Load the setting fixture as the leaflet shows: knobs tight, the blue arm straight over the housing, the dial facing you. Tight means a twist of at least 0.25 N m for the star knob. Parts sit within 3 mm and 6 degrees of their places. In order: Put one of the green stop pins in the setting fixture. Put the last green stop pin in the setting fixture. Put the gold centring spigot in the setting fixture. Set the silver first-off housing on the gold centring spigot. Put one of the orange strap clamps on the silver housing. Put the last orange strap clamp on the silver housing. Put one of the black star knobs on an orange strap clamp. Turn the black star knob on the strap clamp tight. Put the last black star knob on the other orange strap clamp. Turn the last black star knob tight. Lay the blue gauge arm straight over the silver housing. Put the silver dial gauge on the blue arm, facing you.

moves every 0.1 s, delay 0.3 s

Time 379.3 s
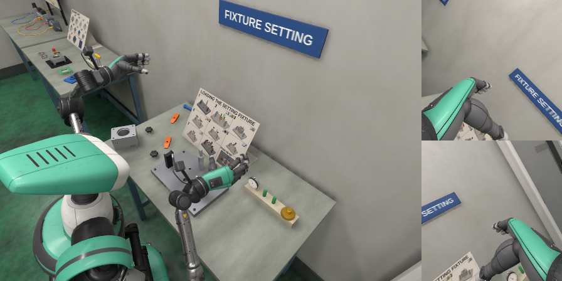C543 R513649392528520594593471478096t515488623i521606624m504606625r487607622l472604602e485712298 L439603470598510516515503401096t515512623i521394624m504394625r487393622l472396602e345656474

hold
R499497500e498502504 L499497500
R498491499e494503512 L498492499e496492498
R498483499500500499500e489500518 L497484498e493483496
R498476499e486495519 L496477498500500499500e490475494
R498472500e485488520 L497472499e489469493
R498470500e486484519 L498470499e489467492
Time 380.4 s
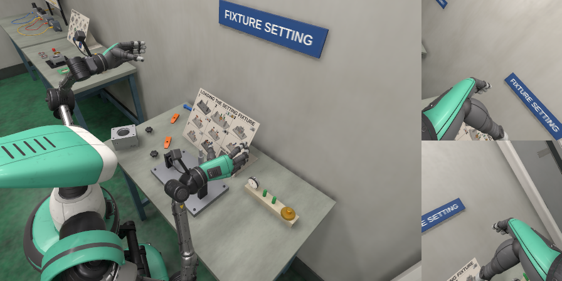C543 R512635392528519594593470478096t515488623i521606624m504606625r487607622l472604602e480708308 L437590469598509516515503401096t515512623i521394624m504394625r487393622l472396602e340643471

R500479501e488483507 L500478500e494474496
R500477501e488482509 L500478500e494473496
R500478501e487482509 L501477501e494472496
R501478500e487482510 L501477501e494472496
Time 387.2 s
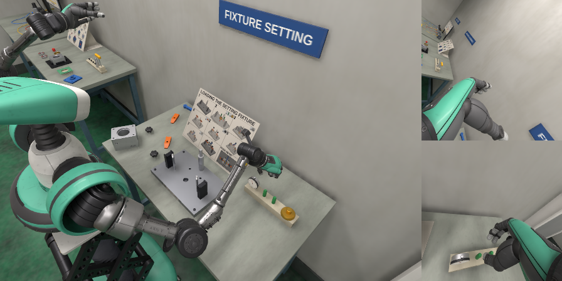C543 R558691409500599516599497516028t515525624i524569625m507568625r490540566l479539560e483679337 L394566504588510547547503412096t515512623i521394624m504394625r487393622l472396602e295612467

R514522491495501499500
R507512496
hold
hold
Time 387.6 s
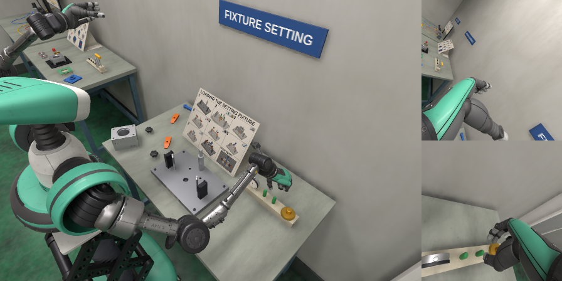C543 R568704402500600502599500515028t515525624i524569625m507568625r490540566l479539560e484677340 L394566504588511547547503412096t515512623i521394624m504394625r487393622l472396602e295612467

R500499500
hold
R500505499
R498514497
R498521496
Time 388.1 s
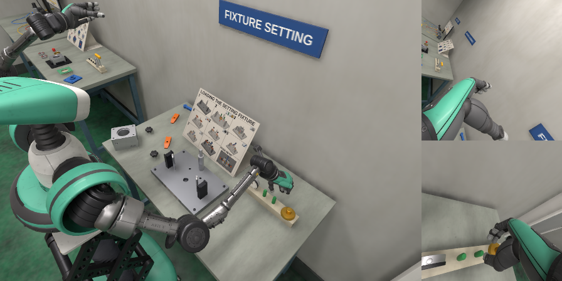C543 R569706401501600501599499514028t515525624i524569625m507568625r490540566l479539560e484677340 L394566504588510547547503412096t515512623i521394624m504394625r487393622l472396602e295612467

R498523496500499499500
R498523497
R499520499
R500514500
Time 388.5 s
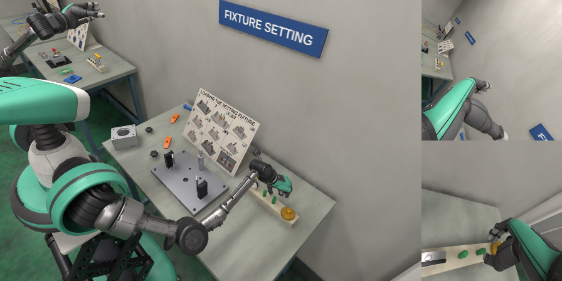C543 R569712400501600501599499514028t515525624i524569625m507568625r490540566l479539560e483679339 L394566504588510547547503412096t515512623i521394624m504394625r487393622l472396602e295612467

R500510500
R500506500
R500503500
hold
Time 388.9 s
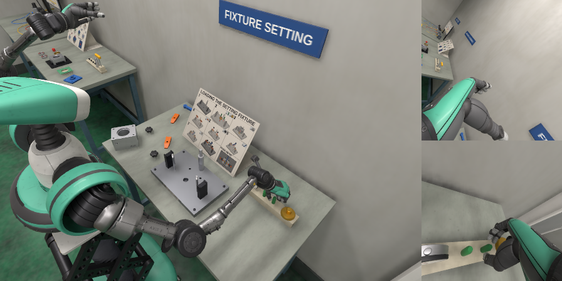C543 R569719400501600501599499515028t515525624i524569625m507568625r490540566l479539560e481681338 L394566504588510547547503412096t515512623i521394624m504394625r487393622l472396602e295612467

Rt500501500i500499500
Rt500505500i500496500m500496500
Ri500496500
Rt500505500i500495500m500496500
Rt500504500i500495500m500496500
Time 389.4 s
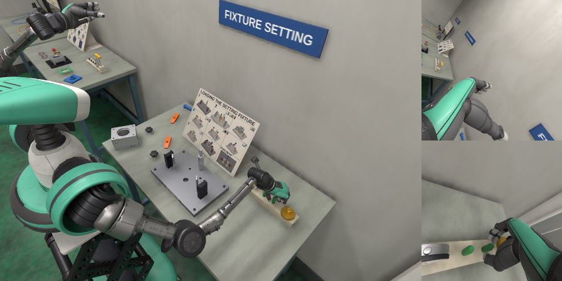C543 R569720400501600501599499515027t515526624i524568625m507568625r490540566l479539560e481682338 L394566504588510547547503412096t515512623i521394624m504394625r487393622l472396602e295612467

Rt500504500i500495500m500496500
R500500500t500504500i500495500m500496500
Rt500504500i500495500m500496500
Rt500499500i500495500m500496500
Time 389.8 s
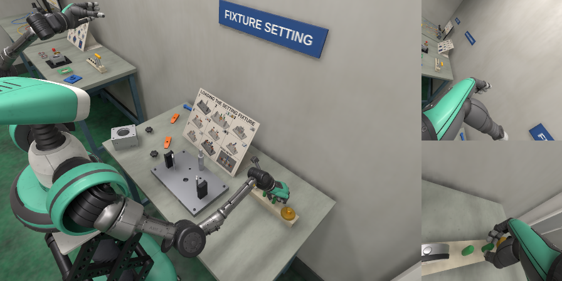C543 R569720400501600501599499515015t515532624i524562625m506562625r490540566l479539560e481682338 L394566504588510547547503412096t515512623i521394624m504394625r487393622l472396602e295612467

Rt500502500i500499500m499500500
Rt501510497i499497499m500498499r500500498l500500499
Rt502517494i498495497m500496497r500500497l501500497
Rt502518494i498492497m500493497r500500497
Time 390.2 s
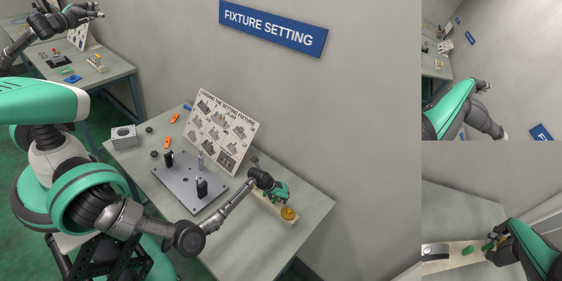C543 R569720400501600501599499515011t515532625i524557626m506558625r490540566l479539560e481682338 L394566504588510547547503412096t515512623i521394624m504394625r487393622l472396602e295612467

Rr500500497l501501497
Ri498490497m499492497r500500497
Rr500500497l500500498
Rr500500497l500500498
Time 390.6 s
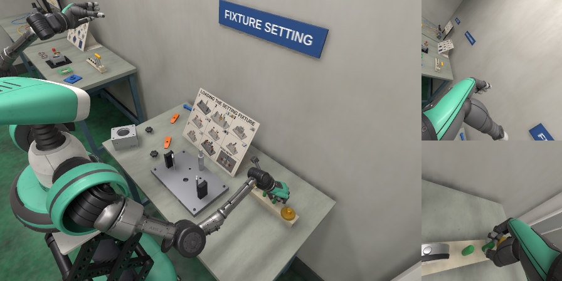C543 R569721400501600501599499515008t515536624i524558626m506559625r490540563l479539557e481682338 L394566504588510547547503412096t515512623i521394624m504394625r487393622l472396602e295612467

hold
R500497500r500501497l500501498
R500488500
R499477500
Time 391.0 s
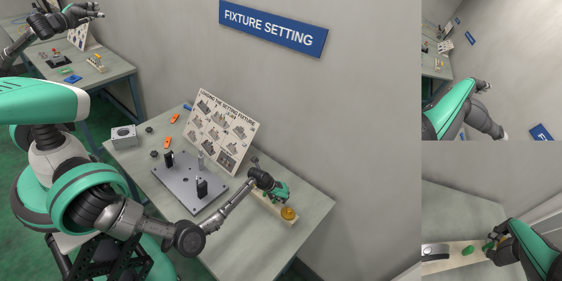C543 R569721400501600501599499515007t515536624i524557626m506558625r490540560l479540554e481682338 L394566504588510547547503412096t515512623i521394624m504394625r487393622l472396602e295612467

R496465502t501516494r500501499l500501498
R489459505e507490497
R476460511500498500500
R464469516499496501500r499501499
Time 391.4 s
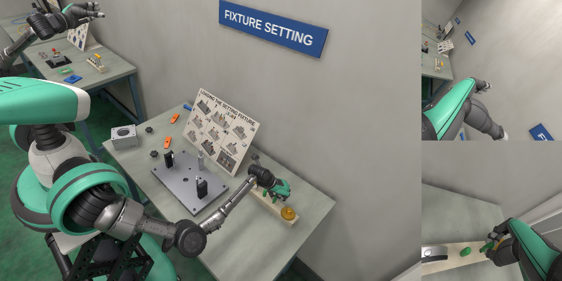C543 R568715400501600500599499515007t515536624i524557626m506558625r490541557l478541552e482681338 L394566504588511547547503412096t515512623i521394624m504394625r487393622l472396602e295612467

R455482520499495501500
R451493522500494501500
R448503523500494501500
R448509523499493501500
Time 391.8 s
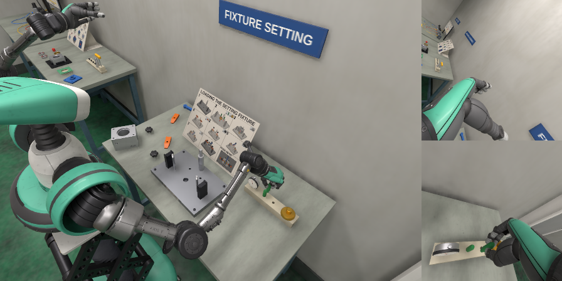C543 R558701404502600500598498518007t515536624i524557626m506558625r490542556l478542551e483679336 L394566504588510547547503412096t515512623i521394624m504394625r487393622l472396602e295612467

R449512522499493501500
R450513522500493501500
R450513522500493501500
R450513522500493501500e490511504
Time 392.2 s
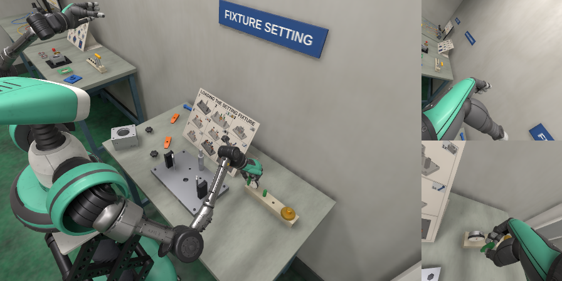C543 R538702413502600500596498526007t515536624i524557626m506558625r490542556l478542551e479684335 L394566504588510547547503412096t515512623i521394624m504394625r487393622l472396602e295612467

R450514522500493500500e491511506
R450513522500494500500e490511508
R450513522500494501500
R451512522500494501500
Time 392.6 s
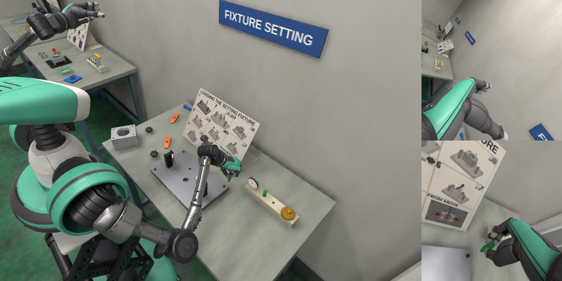C543 R516708423501600500593499537007t515536624i524557626m506558625r490542556l478542551e474690336 L394566504588510547547503412096t515512623i521394624m504394625r487393622l472396602e295612467

R454513520499495501500
R460513517499496500500t501515495i498490496r500501500
R470513513500497500500
R480512508
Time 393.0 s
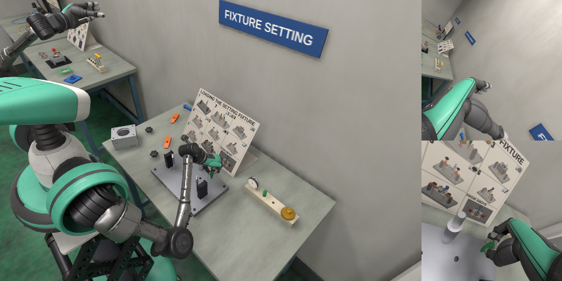C543 R498713431501600500590499543007t515536624i524557626m506558625r490542556l478542551e470694340 L394566504588510547547503412096t515512623i521394624m504394625r487393622l472396602e295612467

R490507504
hold
hold
hold
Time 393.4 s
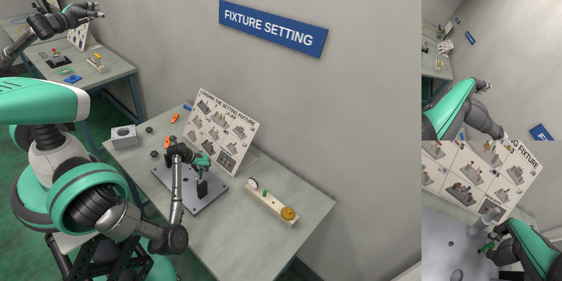C543 R487717436501600500589499546007t514535624i524557625m506558625r490543556l478542551e466697344 L394566504588511547547503412096t515512623i521394624m504394625r487393622l472396602e295612467

hold
R500501499501499500500
R500502499502499500500
R500502499502500500500
R501502499
R501502500
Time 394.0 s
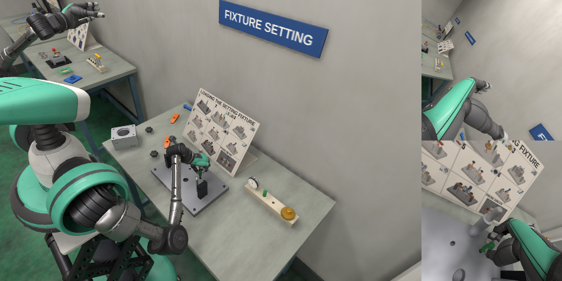C543 R487718436501600500589499546007t514535624i524557625m506558625r490543556l478542551e465698344 L394566504588510547547503412096t515512623i521394624m504394625r487393622l472396602e295612467

R500502500
R499502500
R500502500
R500502500
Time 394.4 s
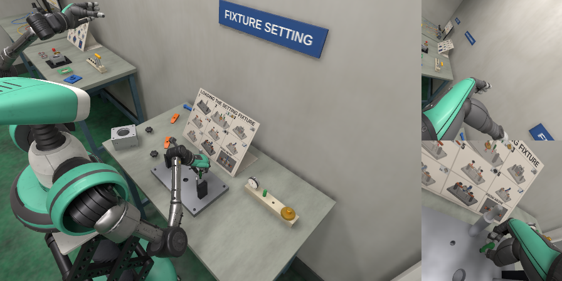C543 R487719436501600502589498546007t514535624i524557625m506558625r490543556l478542551e465698342 L394566504588510547547503412096t515512623i521394624m504394625r487393622l472396602e295612467

R500503500
R500504500
R500505500
R500506500
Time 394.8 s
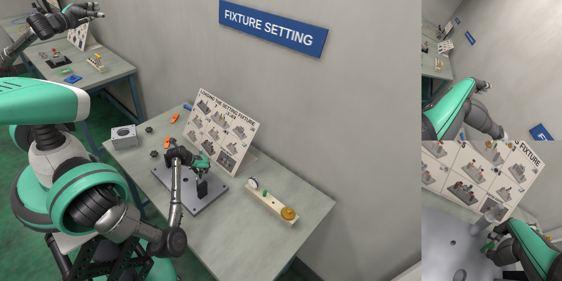C543 R487720436501600502589498546007t514535624i524557625m506558625r490543556l478542551e465698342 L394566504588510547547503412096t515512623i521394624m504394625r487393622l472396602e295612467

R500506500
R500506500
R500506500
R500499500
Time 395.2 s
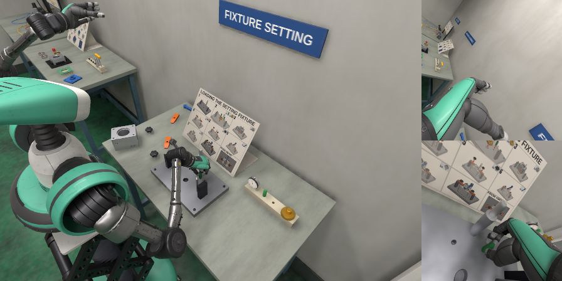C543 R487722436501600502589498546007t514535624i524557625m506558625r490543556l478542551e464699341 L394566504588510547547503412096t515512623i521394624m504394625r487393622l472396602e295612467

hold
Rt503516495
hold
hold
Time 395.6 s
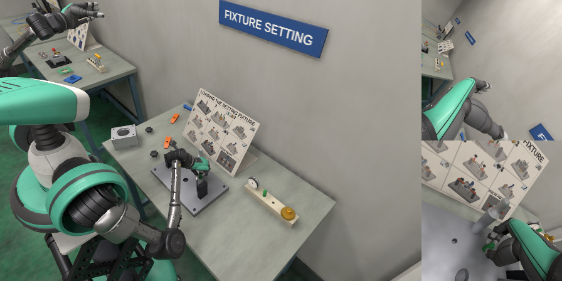C543 R487723436501600502589498546007t514535624i524556625m506558625r490543556l478542551e464699341 L394566504588510547547503412096t515512623i521394624m504394625r487393622l472396602e295612467

hold
Rt503513496i498493497m500494497
Rt501505499i499497499m500498499
R500500500t500499500i500501500m500501500
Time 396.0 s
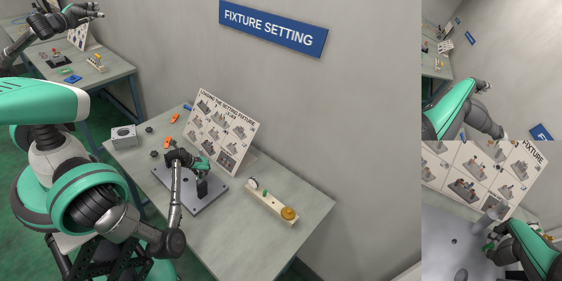C543 R487723436501600502589498546007t514535624i524556625m506558625r490543556l478542551e464699341 L394566504588510547547503412096t515512623i521394624m504394625r487393622l472396602e295612467

Rt500499500i500501500
Rt500499500i500502500m500502500
R500500500t500498500i500502500m500502500
Rt500496500i500506500m500505500r500500501l500500501
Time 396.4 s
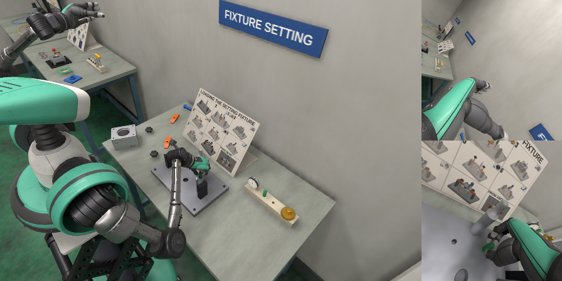C543 R487723436501600502589498546011t514533625i524558625m506559625r490543556l478542551e464699341 L394566504588510547547503412096t515512623i521394624m504394625r487393622l472396602e295612467

Rt501495500i500507500m500506500r500498503l500499504
Ri500505500m500504500r500499503l501497504
Rm501501500r500498506l500499504
Rr500500504l500500502
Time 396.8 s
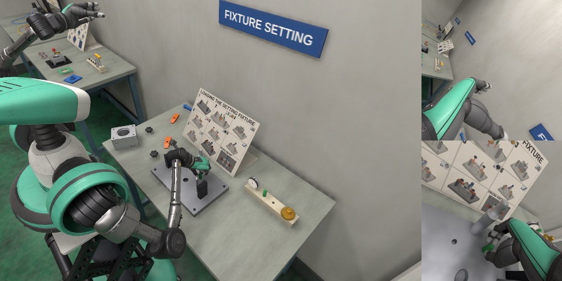C543 R487723436501600502589498546018t514530625i524562625m506563625r490543557l478542551e464699341 L394566504588510547547503412096t515512623i521394624m504394625r487393622l472396602e295612467

Rr500500504l501500502
Rr500500502l501500502
Rr500500502
Rl500500502
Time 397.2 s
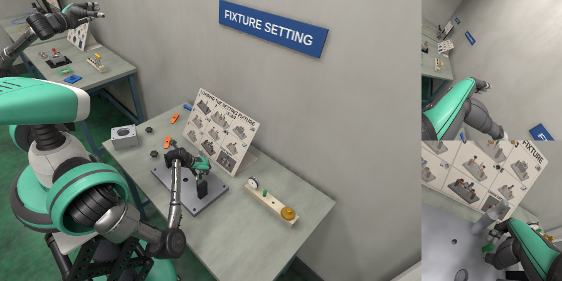C543 R487723436501600502589498546023t515527625i524565625m507565625r490541564l478540557e464699341 L394566504588510547547503412096t515512623i521394624m504394625r487393622l472396602e295612467

Rr500499501
R500495500r500499501
R500486500
R506476498l501499501
R518472493500502500500
R533473488500504500500
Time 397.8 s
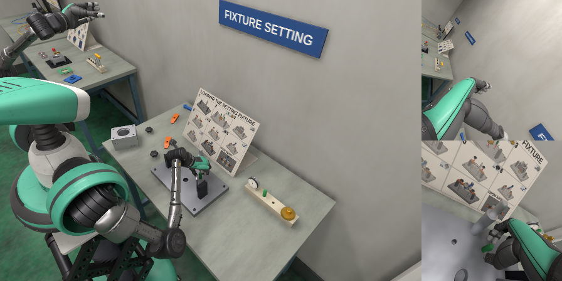C543 R487722436501600502589498546023t515527625i524565625m507565625r490540566l478540559e464699341 L394566504588510547547503412096t515512623i521394624m504394625r487393622l472396602e295612467

R544478484500505500500
R551484481500506500500t500498500i500503500m500503500
R554487480500507500500
R554489480500508500500
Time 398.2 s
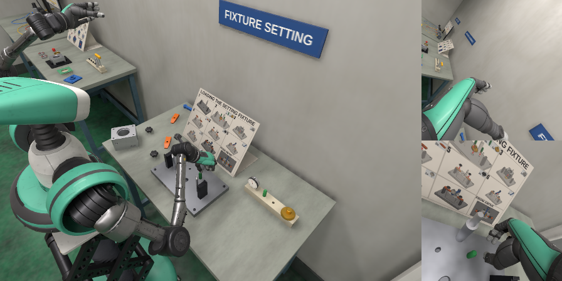C543 R496711433501600502590498543023t515527625i524565625m507565625r490540566l479539560e467696342 L394566504588510547547503412096t515512623i521394624m504394625r487393622l472396602e295612467

R554489480500509500500e515486495
R553489480500509500500
R553489481500508500500
R553489481500508500500
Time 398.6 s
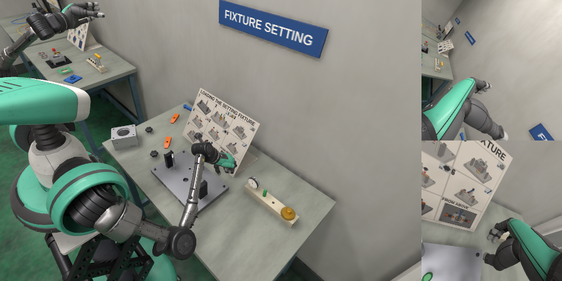C543 R517706425501600502594499534028t514525625i524568625m507568625r490540566l479539560e473692339 L394566504588510547547503412096t515512623i521394624m504394625r487393622l472396602e295612467

R554490480500508499500
R552492480499507499500
R550497482500506499500
R541504485500505500500
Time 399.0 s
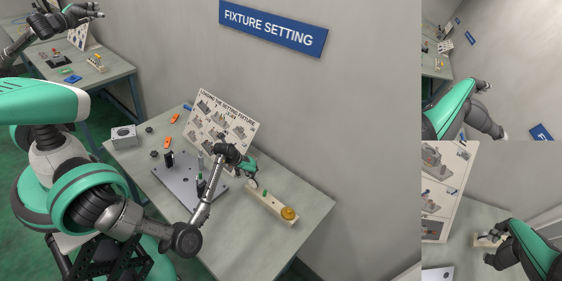C543 R538702417500600502597499523028t514525625i524568625m507568625r490540566l479539560e478686339 L394566504588510547547503412096t515512623i521394624m504394625r487393622l472396602e295612467

R529513489
R516515494500501499500
R506510498
hold
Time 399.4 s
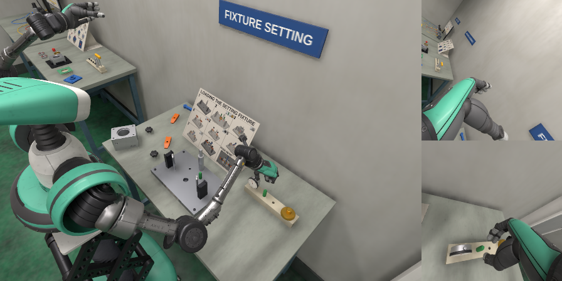C543 R557702410500600501599500515028t514525625i524568625m507568625r490540566l479539560e482681341 L394566504588511547547503412096t515512623i521394624m504394625r487393622l472396602e295612467

hold
hold
R501509500
R501518500499501500500
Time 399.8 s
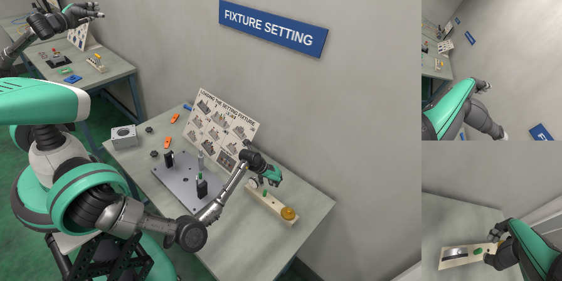C543 R560705409501600501599499515028t514525625i524568625m507568625r490540566l479539560e482681342 L394566504588510547547503412096t515512623i521394624m504394625r487393622l472396602e295612467

R501525500
R501525500
R500524500
R499519500
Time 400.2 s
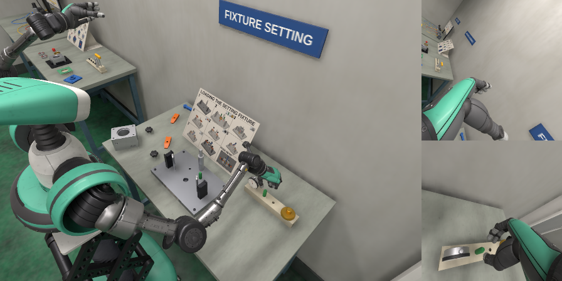C543 R560710409501600501599499514028t514525625i524568625m507568625r490540566l479539560e482682342 L394566504588510547547503412096t515512623i521394624m504394625r487393622l472396602e295612467

R500513500
R500509500
R500505500
hold
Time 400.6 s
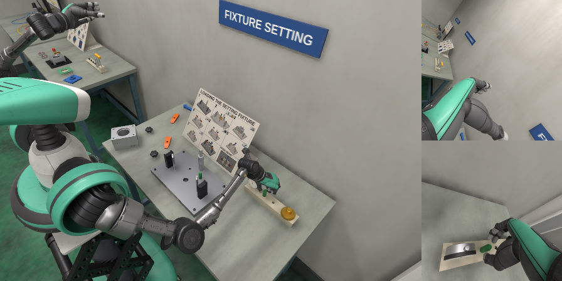C543 R560719409501600500599499514028t514525625i524568625m507568625r490540566l479539560e480684342 L394566504588510547547503412096t515512623i521394624m504394625r487393622l472396602e295612467

R500500500
Rt501505500i500497500m500498500
Rt501507500i500495500m500495500
Ri500495500
Rt500506500i500495500m500495500
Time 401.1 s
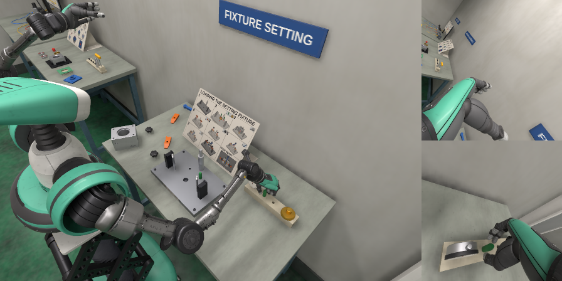C543 R560720409501600500599499514028t514525625i524568625m507568625r490540566l479539560e479685342 L394566504588510547547503412096t515512623i521394624m504394625r487393622l472396602e295612467

Rt500505500i500495500m500495500
Rt500505500i500495500m500495500
Rt500501500i500495500m500495500
Ri500494500m500501500
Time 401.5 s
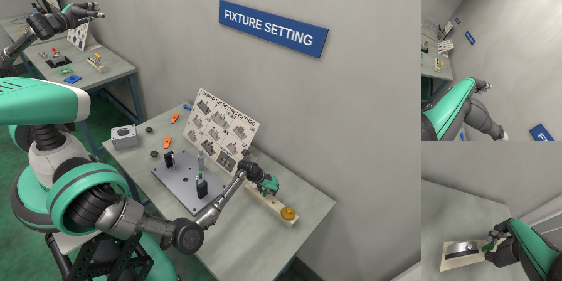C543 R560720409501600500599499514014t515533625i524562625m507562625r490540566l479539560e479685342 L394566504588510547547503412096t515512623i521394624m504394625r487393622l472396602e295612467

Rt500504499i500499500m500499500
Rt501512496i499498498m499496498r500500499l500501499
Rt501517495i499496498m499493498r500500497l500500497
Rt501515495i499494498m499493497l501500497
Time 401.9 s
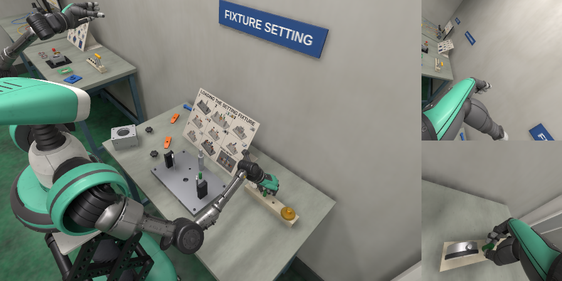C543 R560720409501600500599499514010t515533625i524557626m507560626r490540566l479539560e479685342 L394566504588510547547503412096t515512623i521394624m504394625r487393622l472396602e295612467

Rt501513496r500500497l501500497
Rt501512496m500492496r500500497l501501497
hold
Rr500500497l500500498
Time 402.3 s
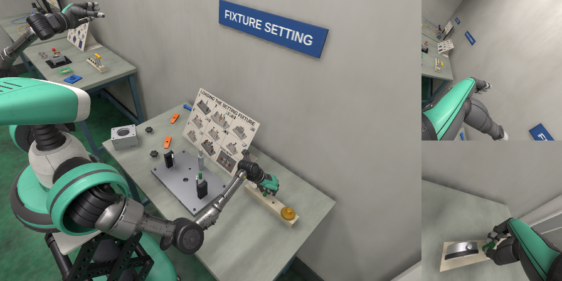C543 R560720409501600500599499514007t515537624i524557625m506561626r490540563l479539557e479685342 L394566504588510547547503412096t515512623i521394624m504394625r487393622l472396602e295612467

Rl500500498
Ri498495498r500501497l500500498
R500495500
R500486500l500501499
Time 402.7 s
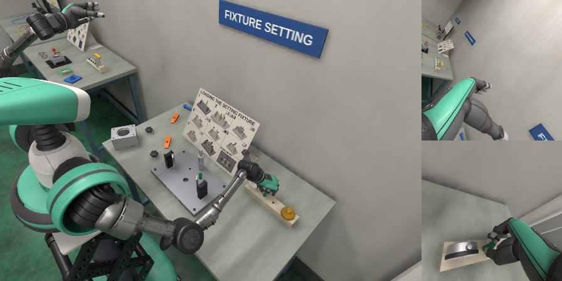C543 R560720409501600500599499514007t515537624i524557625m506560626r490540560l479540554e479685342 L394566504588510547547503412096t515512623i521394624m504394625r487393622l472396602e295612467

R497474500500501499500r500501499l500501499e505492497
R490464501500502500500
R477464503500505500500t500514495i499494497m500491496r500501499l500501499
R463471506500508500500t501515495i499493498m500490496r499501499
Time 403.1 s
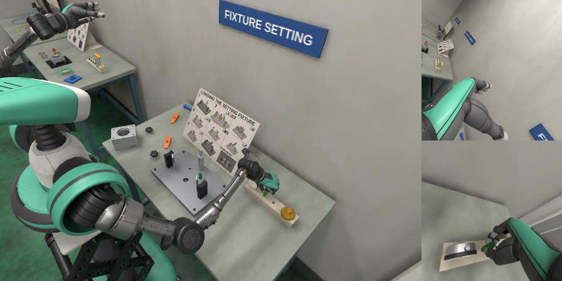C543 R560717409501600500599499514007t515537624i524557625m506560626r490541557l479540552e480684342 L394566504588511547547503412096t515512623i521394624m504394625r487393622l472396602e295612467

R453481507499511500500t501517494i498492497r499501499
R452489508499512501500m500489495r500501499
R457494507500511501500i498493497
R465498506500510501500
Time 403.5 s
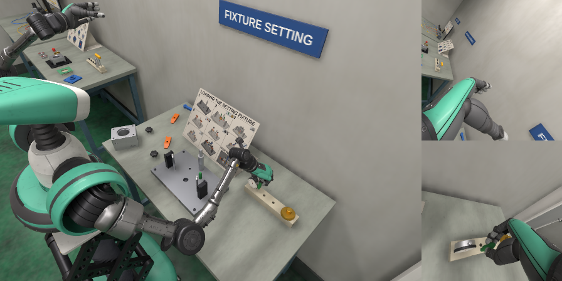C543 R549705411502600501600498506007t515537624i524556625m506560626r490542556l478542551e480683340 L394566504588510547547503412096t515512623i521394624m504394625r487393622l472396602e295612467

R476500504500507501500
R488501502
hold
hold
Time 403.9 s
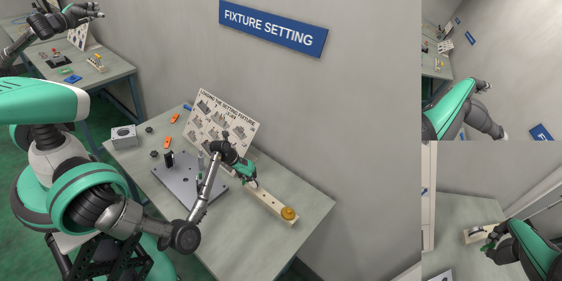C543 R534702413502600501600498491007t515537625i523556625m507560626r490543556l478542551e477687342 L394566504588510547547503412096t515512623i521394624m504394625r487393622l472396602e295612467

hold
Re504497499
Re512488492
R500499500e519478485
Re522470482
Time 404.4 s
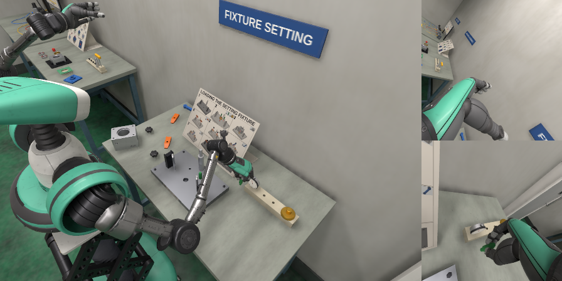C543 R532703413501600501599499490007t515537625i523556625m507560626r490543556l478542551e476688343 L394566504588511547547503412096t515512623i521394624m504394625r487393622l472396602e295612467

Re521468483
R501499499e519467485
Re517467488
Re515467490
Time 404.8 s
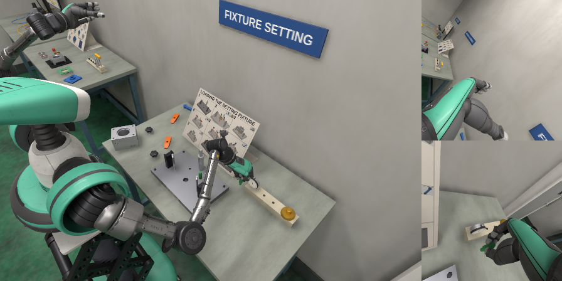C543 R532703414502600501599499490007t515537625i523556625m507560626r490543556l478542551e482681338 L394566504588510547547503412096t515512623i521394624m504394625r487393622l472396602e295612467

Re513468493
R500498499e511469494
R500498499500501500500e509470495
Re508470498
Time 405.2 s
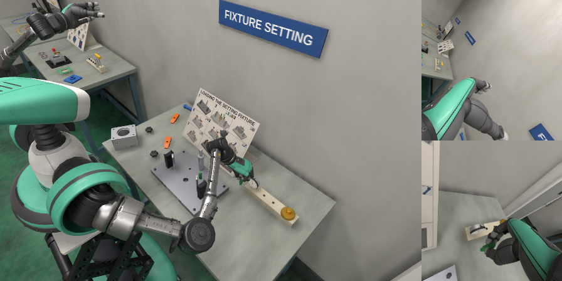C543 R532703414501600500600499490007t515537625i523556625m507560626r490543556l478542551e489668333 L394566504588510547547503412096t515512623i521394624m504394625r487393622l472396602e295612467

R501499500e507470499
R501498500e506470501
Re504473500
Re503472502
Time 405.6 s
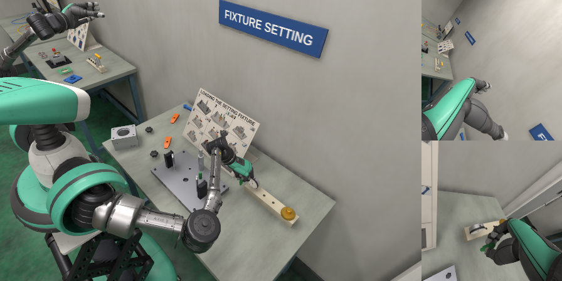C543 R532703413501600500599499489007t515537625i523556625m507560626r490543556l478542551e493656331 L394566504588510547547503412096t515512623i521394624m504394625r487393622l472396602e295612467

Re502471502
Re502470505
R500499500e501472507
Re499470506
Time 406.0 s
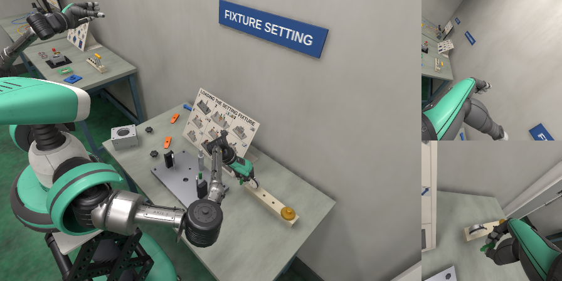C543 R532703414501600500599499490007t515537625i523556625m507560626r490543556l478542551e495644331 L394566504588510547547503412096t515512623i521394624m504394625r487393622l472396602e295612467

R501497500e499477506
Re499486503
Ri499494498m499488494
R500498500
